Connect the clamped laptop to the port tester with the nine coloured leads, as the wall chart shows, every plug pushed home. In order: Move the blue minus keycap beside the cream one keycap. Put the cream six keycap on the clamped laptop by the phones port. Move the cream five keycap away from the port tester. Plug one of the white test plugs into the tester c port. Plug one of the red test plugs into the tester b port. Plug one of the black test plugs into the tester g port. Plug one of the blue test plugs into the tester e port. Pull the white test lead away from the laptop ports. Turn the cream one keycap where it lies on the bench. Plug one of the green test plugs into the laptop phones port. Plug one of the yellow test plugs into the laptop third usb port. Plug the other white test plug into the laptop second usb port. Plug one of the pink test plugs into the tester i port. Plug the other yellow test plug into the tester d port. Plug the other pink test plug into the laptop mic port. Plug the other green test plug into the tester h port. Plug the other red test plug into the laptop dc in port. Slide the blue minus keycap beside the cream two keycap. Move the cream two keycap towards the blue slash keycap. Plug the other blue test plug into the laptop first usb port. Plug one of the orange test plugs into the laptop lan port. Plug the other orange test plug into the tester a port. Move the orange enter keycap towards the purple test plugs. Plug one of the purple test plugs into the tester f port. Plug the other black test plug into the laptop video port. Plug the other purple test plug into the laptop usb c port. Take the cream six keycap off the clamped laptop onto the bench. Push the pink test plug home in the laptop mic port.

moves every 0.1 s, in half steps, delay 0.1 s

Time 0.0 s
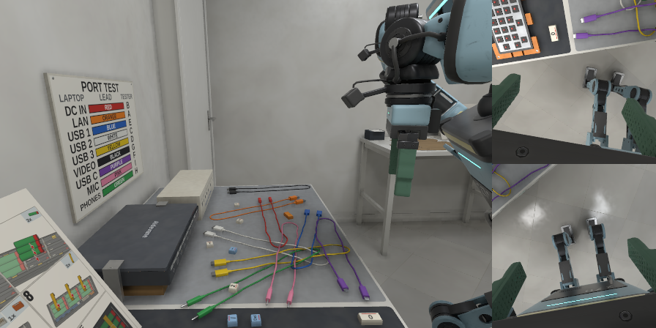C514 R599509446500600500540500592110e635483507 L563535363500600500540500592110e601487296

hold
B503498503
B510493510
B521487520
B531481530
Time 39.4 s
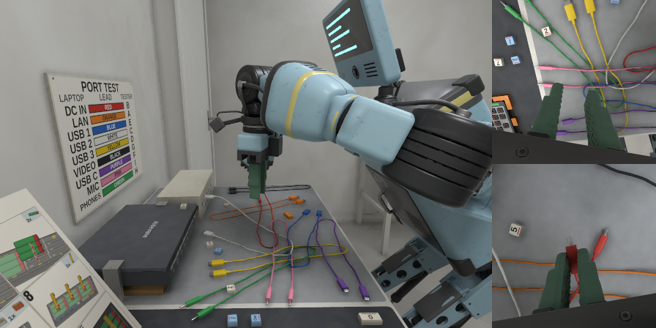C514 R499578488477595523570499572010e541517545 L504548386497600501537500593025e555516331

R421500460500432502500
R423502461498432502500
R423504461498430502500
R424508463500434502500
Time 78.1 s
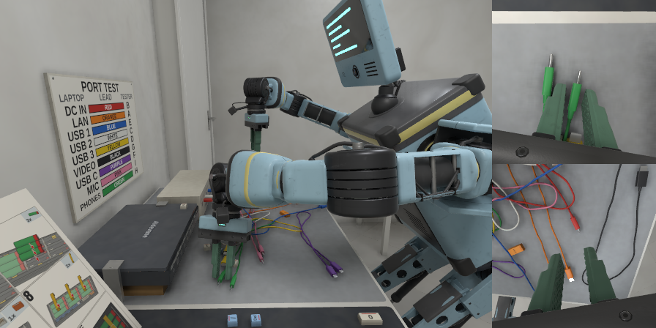C514 R507547499497600499468500595023e552510561 L483595384491594467403500526019e539529347

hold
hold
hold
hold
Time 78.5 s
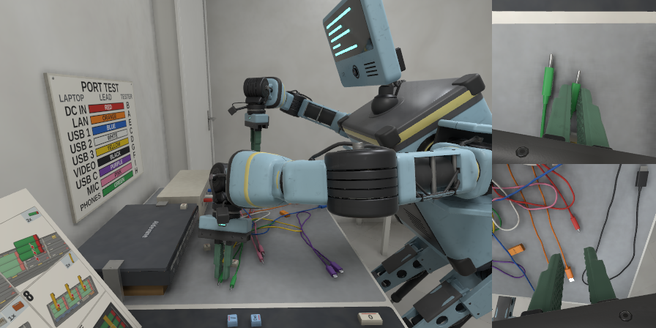C514 R507547499497600499468500595023e552510561 L483595384491594467403500526008e539529347

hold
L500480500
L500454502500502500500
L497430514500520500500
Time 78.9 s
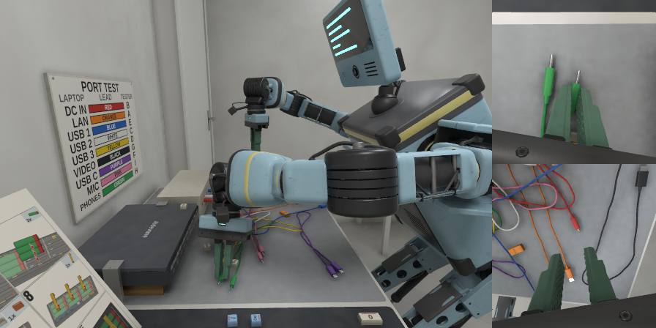C514 R507547499497600499468500595023e552510561 L483592384491594467403500526008e540527347

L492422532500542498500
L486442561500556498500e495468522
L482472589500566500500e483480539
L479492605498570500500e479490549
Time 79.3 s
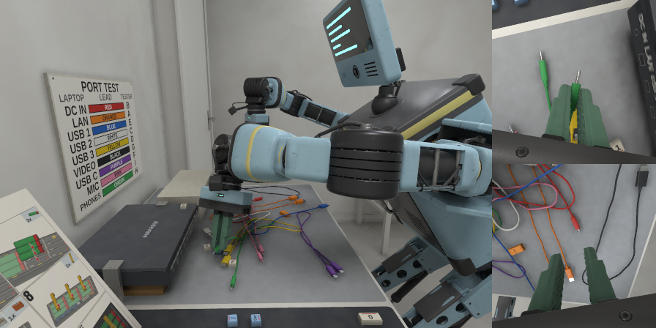C514 R507547499497600499468500595023e552510560 L481578394481594472418501557008e539521351

L479498607500568500500
L481502605500568500500
L483502605500570500500
L483500607500570502500e485506547
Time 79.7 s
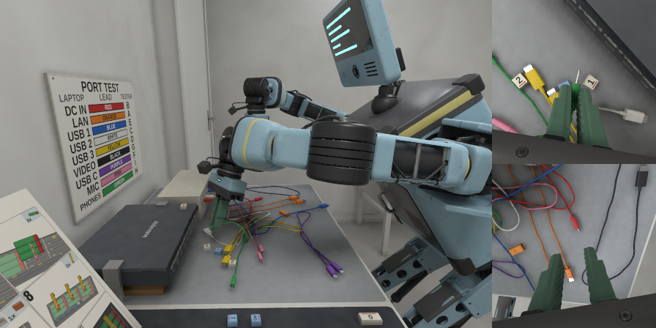C514 R507547499497600499468500595023e552510561 L477578417469594484458501591008e534521363

L483502603502566502500e484506551
L480508589502546500500e484512555
L477516571500526500500e486516559
L479522543500512500500e491514541
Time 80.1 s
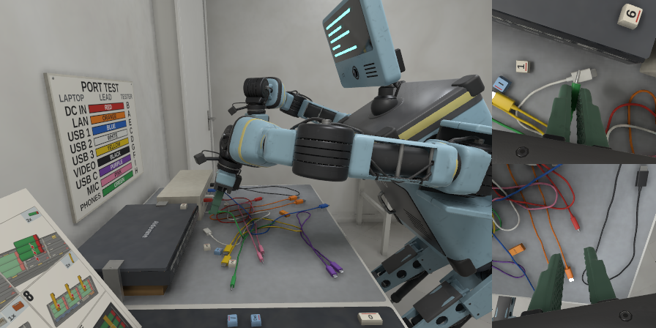C514 R507547499497600499468500595023e552510560 L472579438465594499498501600008e531524375

L483522517
L490514503
hold
hold
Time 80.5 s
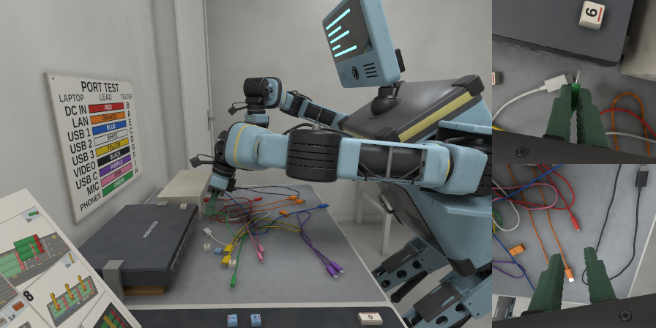C514 R507547499497600499468500595023e551510560 L469583442465594500501501600008e530526378

hold
hold
L498502500
L496504500
L494506502502500500500
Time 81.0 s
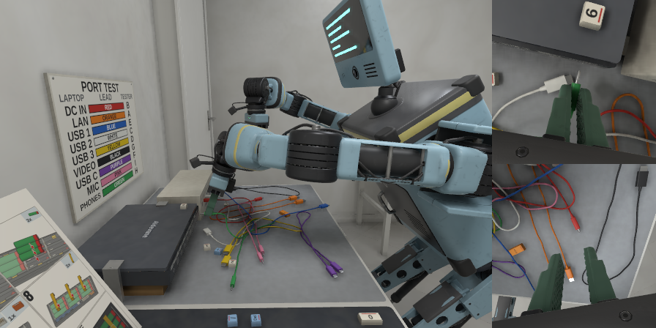C514 R507547499497600499468500595023e552510560 L469583442465594500501501600008e530526378

L494506502
L496506500
L496506500
L492504501
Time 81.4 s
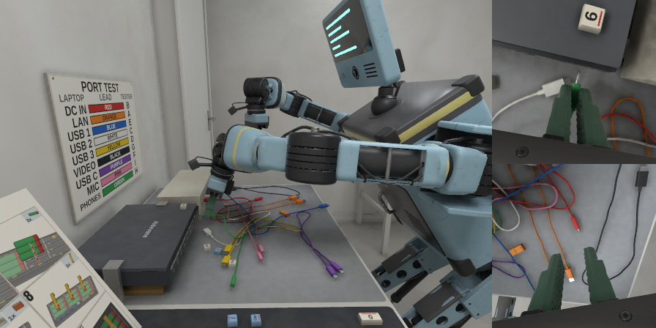C514 R507547499497600499468500595023e551510560 L468584442465594501501500600008e530527379

L490500501
L488498499
L488500499
L486500499
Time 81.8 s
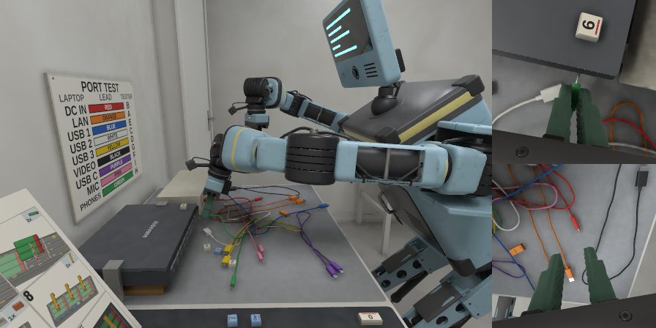C514 R507547499497600499468500595023e552510560 L466584443466594501501500600008e529528380

L484500499
L484500499
L482500499
L480500499
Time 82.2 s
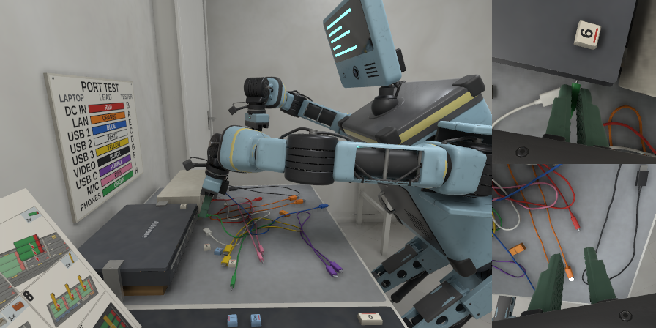C514 R507547499497600499468500595023e552510560 L465584443467594500501500600008e529528382

L476502498
hold
L484500499502500504500
hold
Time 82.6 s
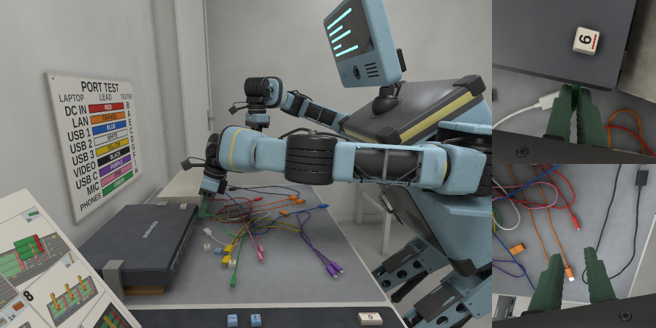C514 R507547499497600499468500595023e552510560 L464584443467594501502500600008e529529383

hold
L490500499
L494502500502500504510
L496500500500500504507
hold
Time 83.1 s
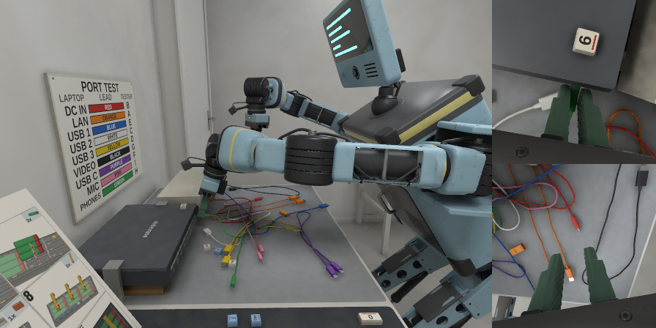C514 R507547499497600499468500595023e551510561 L463584443466594501501499600017e529528382

hold
hold
hold
hold
hold
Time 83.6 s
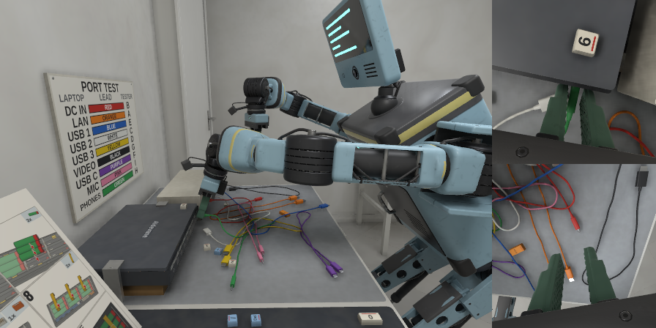C514 R507547499497600499468500595023e551510560 L463584443465594501502500600015e529528382

L500484500
L502470498
L513470489502490500500e503474488
L526480478502476500512
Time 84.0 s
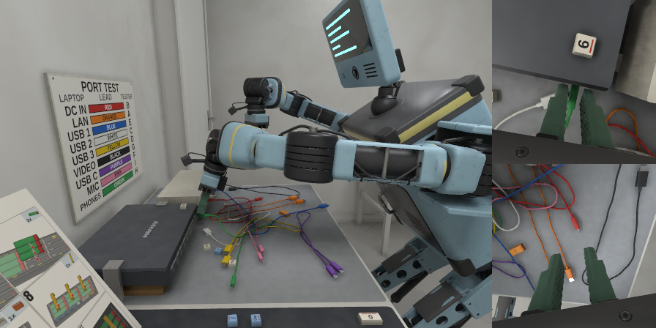C514 R507547499497600499468500595023e552510560 L464580442465594500498499600015e530525380

L533488462500458500500
L534496446500442498500
L534500438500436500500
L532502436500436500500
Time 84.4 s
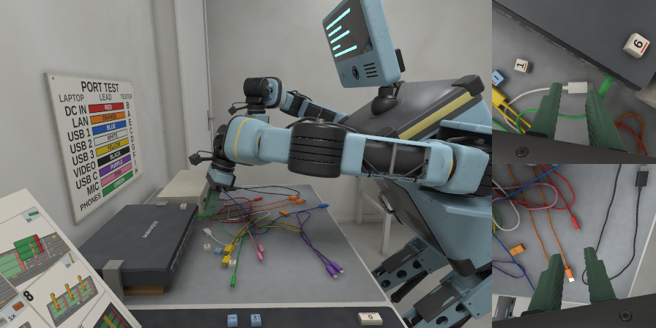C514 R507547499497600499468500595023e552510560 L472578431468594487460499592027e531522374

L532502436500436500500e506492474
L534504438500436498500e505490478
L534504438500436498500e508494472
L532504438500436500500e508498470
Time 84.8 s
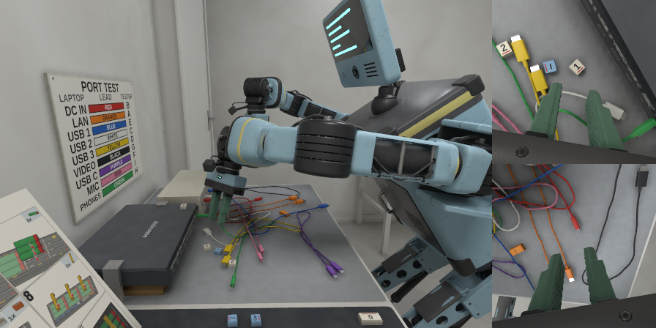C514 R507547499497600499468500595023e552510561 L479579417479594473421499562027e533521367

L530502444500442500500
L529504452500450500500
L523504463500466500500
L514502473500482498500
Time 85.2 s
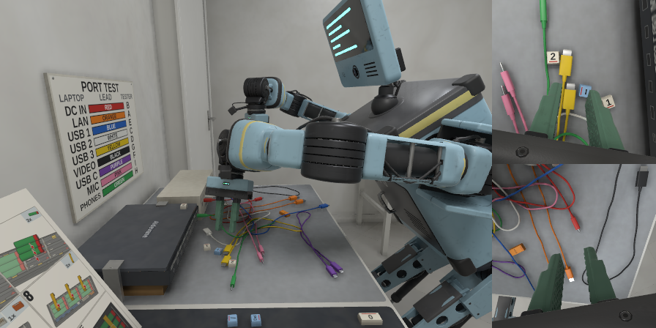C514 R507547499497600499468500595023e552510561 L485580406489594467404499529027e534521361

L507500486500492498500
hold
hold
L500512504498500500497
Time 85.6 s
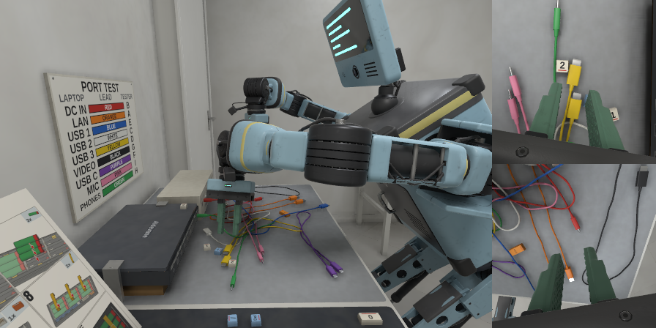C514 R507547499497600499468500595023e552510561 L486580405491594467403500525027e535522360

L500524504
L498536500500498500500
L499542492500496500500
L497544488e498514498
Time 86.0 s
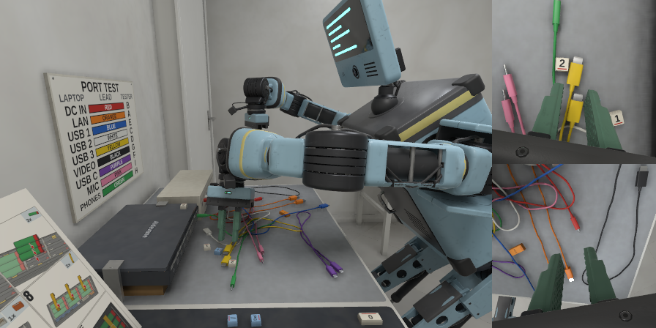C514 R507547499497600499468500595023e552510561 L486587404492594466403500524024e534525360

L497542490
L498528494
L498516494
L499508492
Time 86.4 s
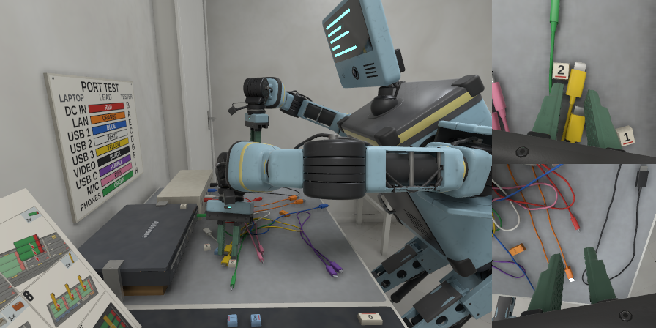C514 R507547499497600499468500595023e552510560 L485593402492594466403500523024e534528360

L497504488
L497502486
L497500488
L499502492
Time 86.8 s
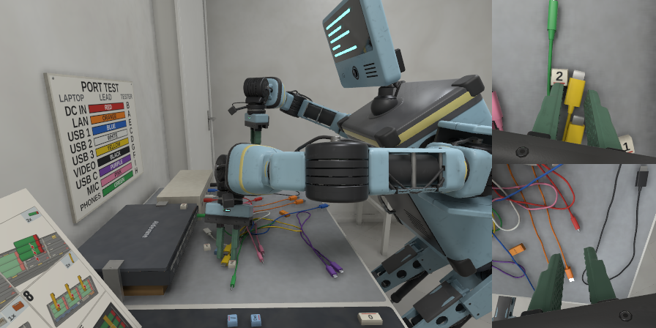C514 R507547499497600499468500595023e552510560 L485594400492594466403500524024e534528358

hold
hold
L500500500500500500476
hold
hold
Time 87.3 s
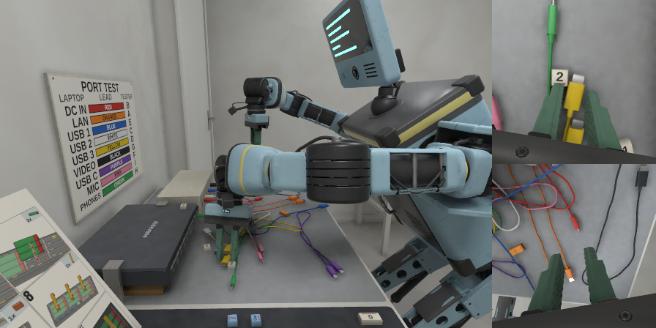C514 R507547499497600499468500595023e551510560 L485594399492594466403500523016e534528358

hold
hold
hold
L500492500
L500482500500504500500
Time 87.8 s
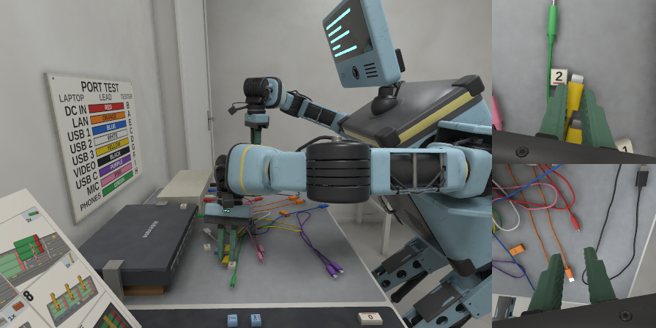C514 R507547499497600499468500595023e552510560 L485594399492594466403500523016e535528358

L498468502500522500500
L496458504500542500500
L492454503500556500500e516472475
L488458505500566500500e516474475
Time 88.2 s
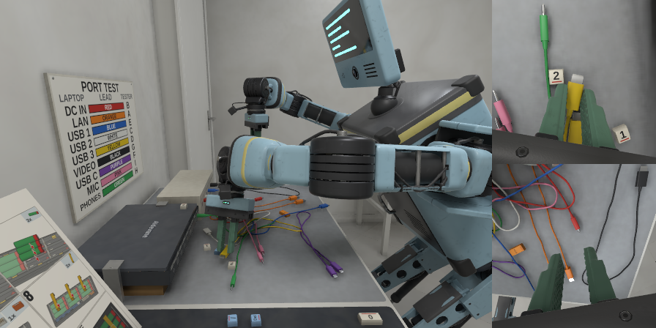C514 R507547499497600499468500595023e552510560 L484586400484594469410500545016e537523354

L481462513500570500500e513480479
L473468518500570500500e511488483
L466480524500570500500e505496492
L462494527500570500500e500508496
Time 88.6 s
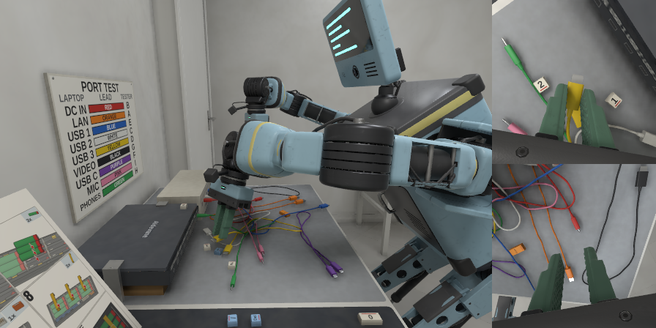C514 R507548499497600499468500595023e551510561 L479579403470594481446500584016e539521350

L460502527500570500500e498512498
L462512523500566500500e498516498
L467516516500548500500
L475522510500528500500
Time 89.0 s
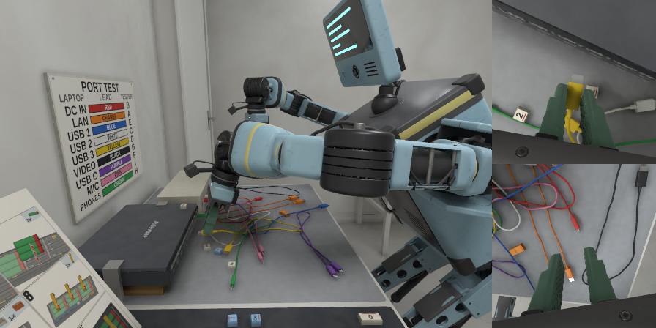C514 R507548499497600499468500595023e551510561 L471580408465594498493500600016e538524351

L483514507
L490512501
L496506500500500500500
hold
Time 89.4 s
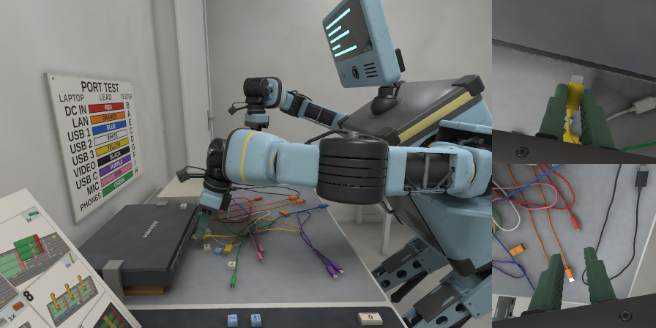C514 R507547499497600499468500595023e552510560 L467583410465594501501499600016e537526352

hold
L500500498
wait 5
L498502500
L496502502502502500500
L494502502502502498500
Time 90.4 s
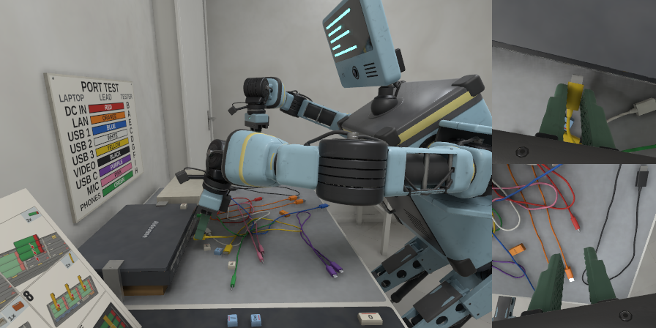C514 R507547499497600499468500595023e552510560 L467583409465594501501499600016e537526352

L494502502
L492500501
L490500501
L488500501
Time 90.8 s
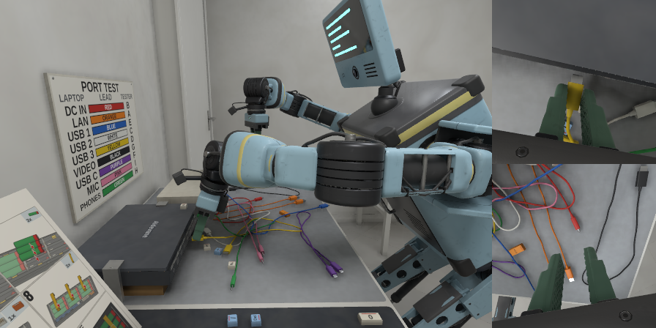C514 R507547499497600499468500595023e552510560 L465583410466594502501498600016e537527353

L488500501
L486500499
L484500499
L480500501
